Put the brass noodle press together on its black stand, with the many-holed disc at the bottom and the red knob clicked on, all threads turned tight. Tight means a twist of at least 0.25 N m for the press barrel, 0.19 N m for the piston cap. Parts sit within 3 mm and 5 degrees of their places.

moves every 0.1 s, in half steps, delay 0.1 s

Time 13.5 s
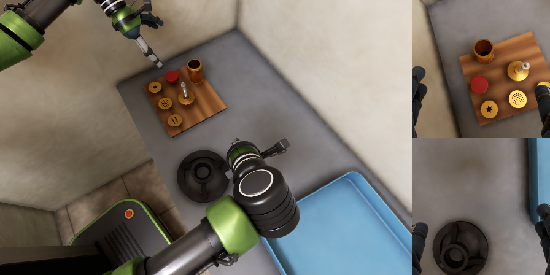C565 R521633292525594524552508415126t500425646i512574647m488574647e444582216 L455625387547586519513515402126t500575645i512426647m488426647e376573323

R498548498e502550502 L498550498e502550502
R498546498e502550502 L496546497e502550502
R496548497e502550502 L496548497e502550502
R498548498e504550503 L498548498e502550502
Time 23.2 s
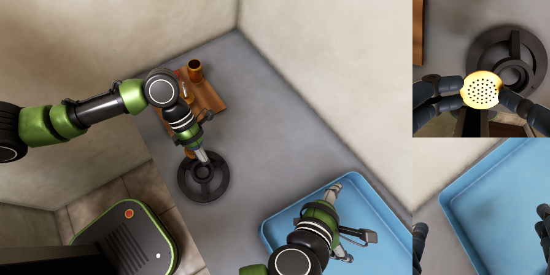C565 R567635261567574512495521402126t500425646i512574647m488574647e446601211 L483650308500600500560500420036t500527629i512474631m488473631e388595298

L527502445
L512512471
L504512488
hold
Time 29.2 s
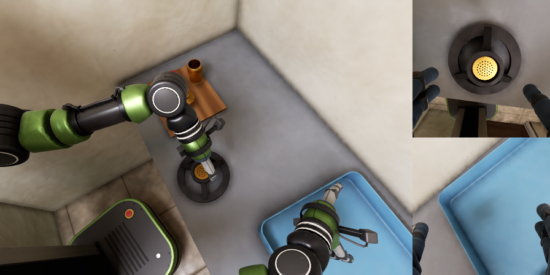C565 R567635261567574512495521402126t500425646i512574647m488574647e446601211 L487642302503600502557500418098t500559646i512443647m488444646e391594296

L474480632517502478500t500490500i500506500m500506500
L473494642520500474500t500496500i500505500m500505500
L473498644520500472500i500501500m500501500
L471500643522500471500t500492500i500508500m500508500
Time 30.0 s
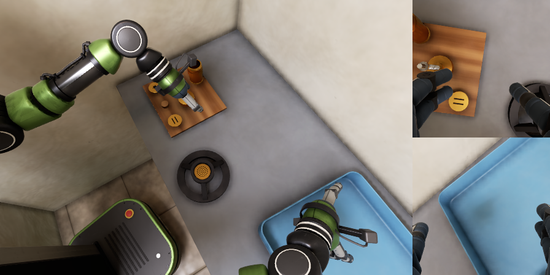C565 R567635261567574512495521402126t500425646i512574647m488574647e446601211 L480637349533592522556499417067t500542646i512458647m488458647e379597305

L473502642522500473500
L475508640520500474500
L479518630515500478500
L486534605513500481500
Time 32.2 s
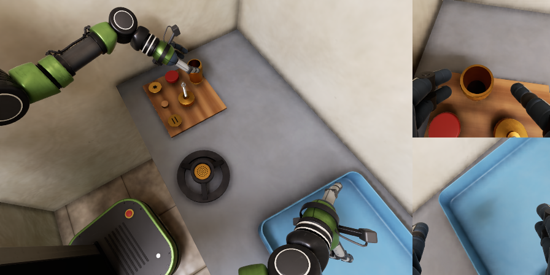C565 R567635261567574512495521402126t500425646i512574647m488574647e446601211 L475647391555574537556500417071t500545646i512457646m488456646e379593319

L514530518t500497500i500503500m500503500
L512544518t500488498i500510499m500510499
L509552511t500503500i500499500m500499500
L501554504i500498500
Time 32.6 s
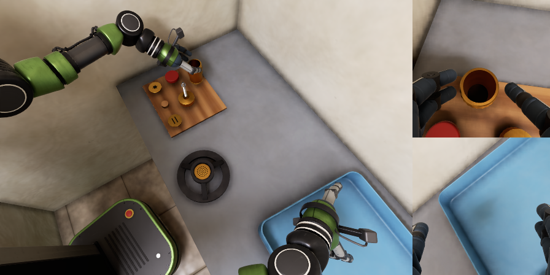C565 R567635261567574512495521402126t500425646i512574647m488574647e446601211 L478653393555574537556500417054t500535645i512464646m488464646e382590323

L498548500
L496536497
L496522497
hold
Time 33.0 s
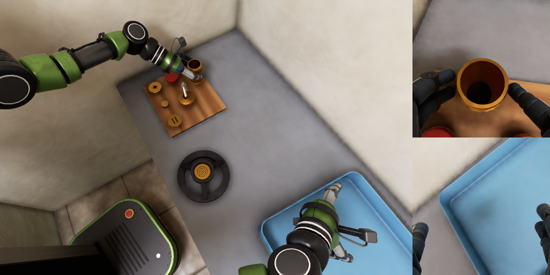C565 R567635261567574512495521402126t500425646i512574647m488574647e446601211 L478661394555574537556500417062t500541645i512461646m488461647e385587326

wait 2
Lt500496500i500504500m500504500
Lt500492500i500506500m500506500
L500498498t500487498i500510499m500510499
Lt500498500i500503500m500503500
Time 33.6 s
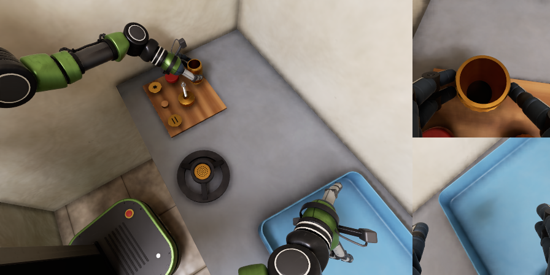C565 R567635261567574512495521402126t500425646i512574647m488574647e446601211 L478662394555574537556500417054t500536645i512465646m488465647e385587327

Lt500495500i500504500m500504500
L498498500t500475493i500519496m500519496
Lt500458481i500533489m500533489
Lt500453475i500539485m500538485
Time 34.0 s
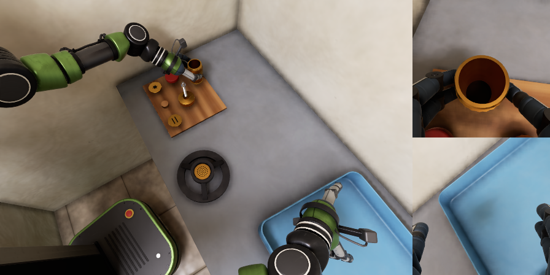C565 R567635261567574512495521402126t500425646i512574647m488574647e446601211 L478662394555574537556500417048t500532645i512467646m488467646e385587327

Lt500457477i500538486m500537486
Lt500457479m500538486
Lt500459479
Lt500459480i500537486m500537486
L498496498i500537487m500537487
L498486498t500460481m500536487
L498470498
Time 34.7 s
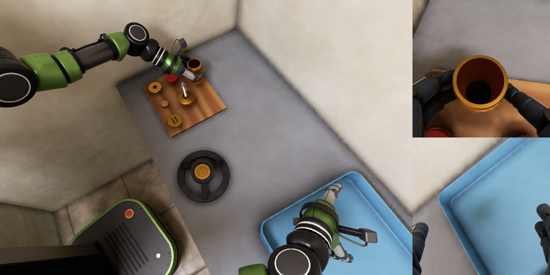C565 R567635261567574512495521402126t500425646i512574647m488574647e446601211 L478662394555575537556500417047t500531644i512467646m488467646e385587327

L498440500500498498500
L498412500500496498500
L497388496500494500500
L499376492500492500500
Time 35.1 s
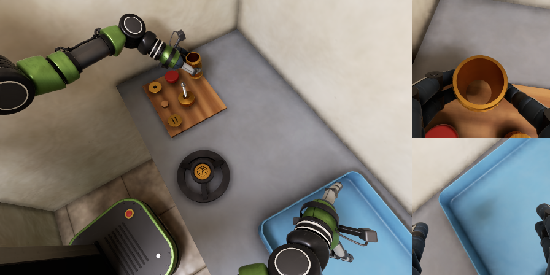C565 R567635262567574512495520402126t500425646i512574647m488574647e446601211 L478652394555574538557500418047t500531644i512467646m488467646e383589324

R498498498 L501374476500488500500
L504382454500486500500
L507406416500484502500
L509434384500484502500
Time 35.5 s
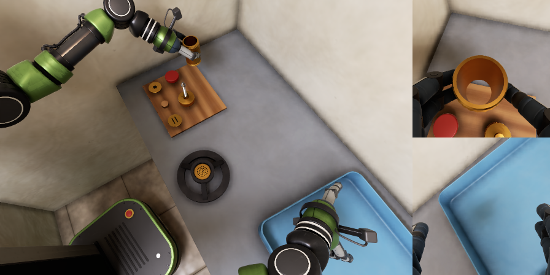C565 R567635262567574512495520402126t500425646i512574647m488574647e446601211 L478632389552575541562500422047t500531644i512467646m488467646e379593318

L513462358500482500500
L514480349500480500500
L515492343500480500500
L515496343500480500500
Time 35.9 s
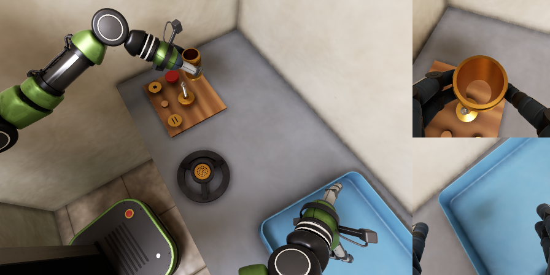C565 R567635261567574512495521402126t500425646i512574647m488574647e446601211 L481625365546576547571501430047t500531644i512467646m488467646e374599304

L515498343500480500500
L515498345498480502500t500461482i500536487
L515498345498480502500
L515496343498480502500
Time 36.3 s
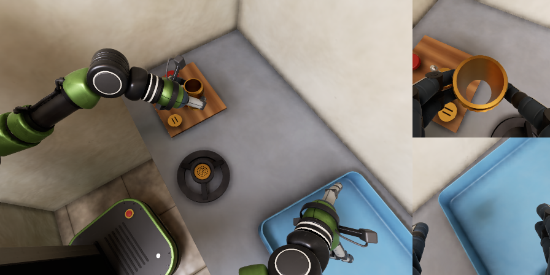C565 R567635261567574512495521402126t500425646i512574647m488574647e446601211 L484625335538577552580502440047t500531644i512467646m488467646e368602291

L513500342498480500500
L514502347500482500500
L512522362500484500500
L510542380500488500500
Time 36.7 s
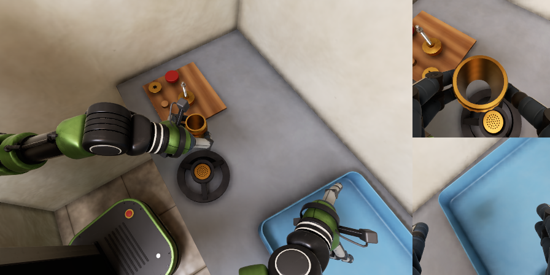C565 R567635261567574512495521402126t500425646i512574647m488574647e446601211 L486626311532577556586502449047t500531644i512467646m488467646e368602287

L505568416498490500500
L501580450498492500500
L499572480
L497552494
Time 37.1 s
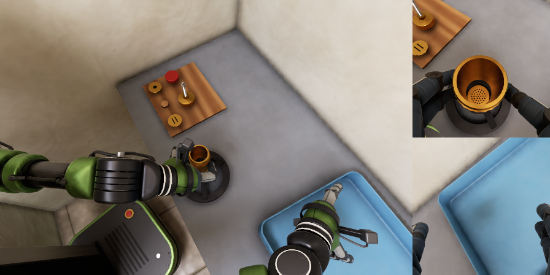C565 R567635261567574512495521402126t500425646i512574647m488574647e446601211 L488638297528577557589502454047t500531644i512467646m488467646e370601284

L496526499
hold
hold
hold
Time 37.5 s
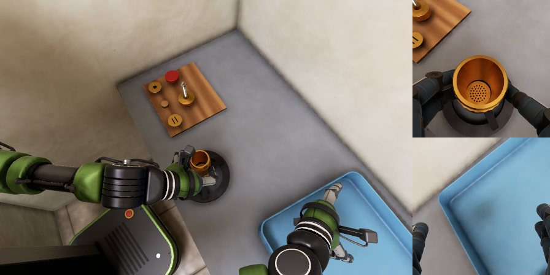C565 R567635261567574512495521402126t500425646i512574647m488574647e446601211 L488644297528577557589502454047t500531644i512467646m488467646e370601284

hold
hold
hold
L496494501
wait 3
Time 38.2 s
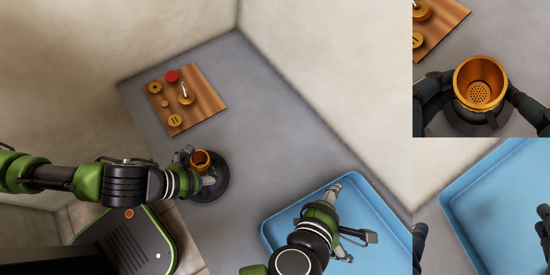C565 R567635261567574512495521402126t500425646i512574647m488574647e446601211 L487643297528577557589502454047t500531644i512467646m488467646e370601284

L498508500
L498518500
L496526499502500498500
L496528499
L496526497502500498500
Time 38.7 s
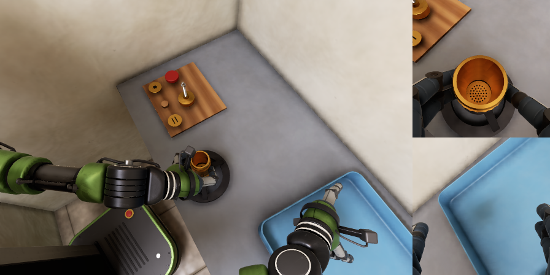C565 R567635261567574512495521402126t500425646i512574647m488574647e446601211 L488647297528577558589502454047t500531644i512467646m488467646e370601284

L496518497
L498508498
L496502501
hold
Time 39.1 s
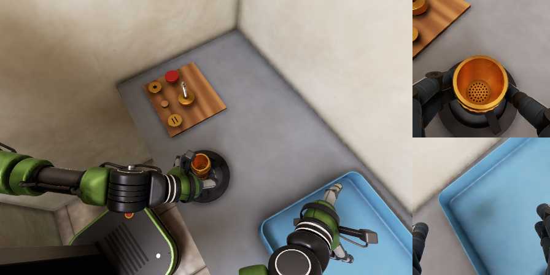C565 R567635261567574512495521402126t500425646i512574647m488574647e446601211 L488650297529576558589502454047t500531644i512467646m488467646e370601284

hold
L496502501500510500500
L494502501500522500500
L492504503500544500500
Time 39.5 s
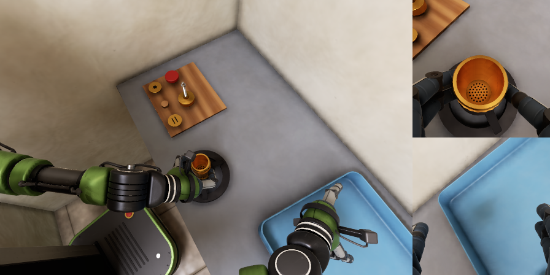C565 R567635261567574512495521402126t500425646i512574647m488574647e446600211 L487650297531576557587502450047t500531644i512467646m488467646e369601284

L489504505500562500500
L489504507500576500500
L489504509500582500500t500461483
L489504509500588500500
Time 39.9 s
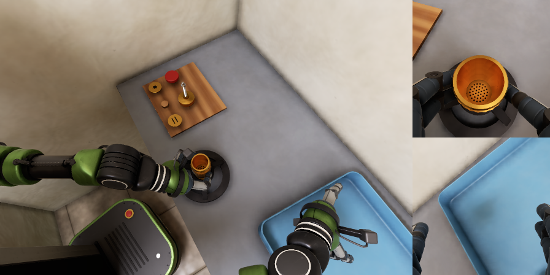C565 R567635261567574512495521402126t500425646i512574647m488574647e446600211 L487650297548576543565502424047t500531644i512467646m488467646e363602286

L490504511498598500500
L492502511498608500500
L494502513498616500500
L496502514500618500500
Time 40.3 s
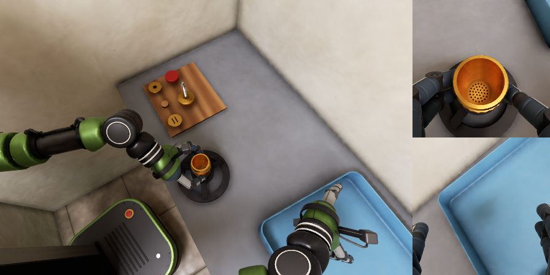C565 R567635261567574512495521402126t500425646i512574647m488574647e446600211 L486650298564576509512502401047t500531644i512467646m488467646e363602289

L498500514500618500500
L500500514500614500500
L500500512500604502500
L501500510500584502500
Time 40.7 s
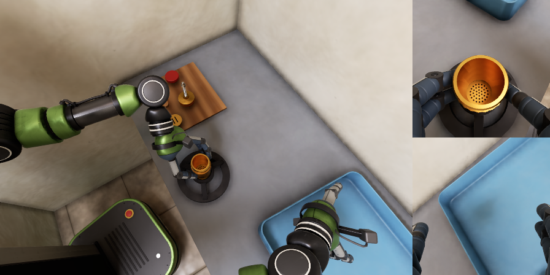C565 R567635261567574512495521402126t500425646i512574647m488574647e446601211 L486650299553576462440502420047t500531644i512467646m488468646e388594302

L499498506500552502500
hold
hold
hold
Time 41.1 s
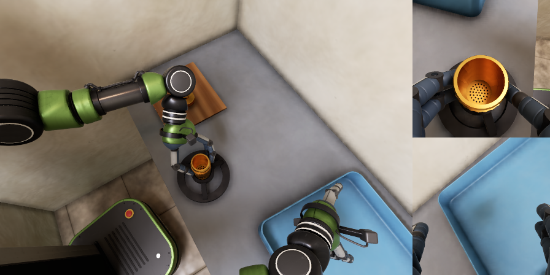C565 R567635261567574512495521402126t500425646i512574647m488574647e446601211 L486650299543576451423501436047t500531644i512467646m488468646e398589306

hold
L496502501t500474491i500524493m500523493
L496502501500496500500t500494499i500506499m500506499
L496502499502484500500t500501500i500499500m500499500
L494502497502468498500t500502500i500497500m500497500
